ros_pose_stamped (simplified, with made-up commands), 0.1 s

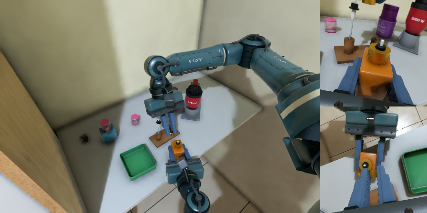R 332 -356 136, -25 32 -91, 80 60 -1, 12. L 306 -356 38, 31 -94 -17, -95 -31 -2, 37. Base. Camera 303 14 573, 12 -73 -67, -99 -15 -1
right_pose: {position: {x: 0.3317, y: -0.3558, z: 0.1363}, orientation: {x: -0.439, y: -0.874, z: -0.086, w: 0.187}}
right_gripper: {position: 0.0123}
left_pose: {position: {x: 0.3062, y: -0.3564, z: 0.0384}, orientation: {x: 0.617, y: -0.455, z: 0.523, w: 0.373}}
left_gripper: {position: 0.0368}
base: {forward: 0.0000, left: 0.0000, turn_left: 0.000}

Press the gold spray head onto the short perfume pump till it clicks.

right_pose: {position: {x: 0.3142, y: -0.3619, z: 0.1202}, orientation: {x: -0.391, y: -0.893, z: -0.085, w: 0.204}}
right_gripper: {position: 0.0000}
left_pose: {position: {x: 0.3061, y: -0.3562, z: 0.0384}, orientation: {x: 0.617, y: -0.455, z: 0.523, w: 0.372}}
left_gripper: {position: 0.0269}
base: {forward: 0.0000, left: 0.0001, turn_left: 0.000}
